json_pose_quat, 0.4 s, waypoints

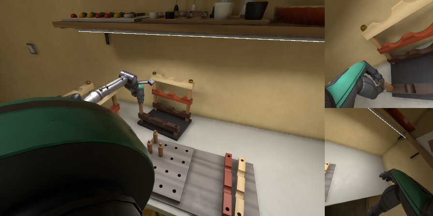R 464 -92 423, 0 0 -100, 100 0 0, 96, tips 15 -12 123, 21 106 124, 4 106 125, -13 107 122, -28 104 102. L 383 779 161, 2 3 -100, -65 -76 -4, 4, tips 15 -34 124, 24 -51 126, 6 -55 125, -10 -42 59, -22 -40 54. Base. Head 56 33. Camera 58 74 617, 47 69 -55, 82 -57 -1
{"right": {"position": [0.464, -0.092, 0.423], "rotation": [0.001, -0.707, -0.707, 0.000], "gripper": 0.096, "thumb": [0.015, -0.012, 0.123], "index": [0.021, 0.106, 0.124], "middle": [0.004, 0.106, 0.125], "ring": [-0.013, 0.107, 0.122], "little": [-0.028, 0.104, 0.102]}, "left": {"position": [0.383, 0.779, 0.161], "rotation": [0.018, -0.938, 0.347, -0.006], "gripper": 0.004, "thumb": [0.015, -0.034, 0.124], "index": [0.024, -0.051, 0.126], "middle": [0.006, -0.055, 0.125], "ring": [-0.010, -0.042, 0.059], "little": [-0.022, -0.040, 0.054]}, "base": [0.000, 0.000, 0.000], "head": [0.969, 0.570]}

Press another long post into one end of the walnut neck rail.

{"left": {"position": [0.383, 0.780, 0.161], "gripper": 0.003, "middle": [0.006, -0.055, 0.126], "ring": [-0.011, -0.042, 0.059], "little": [-0.021, -0.040, 0.054]}}
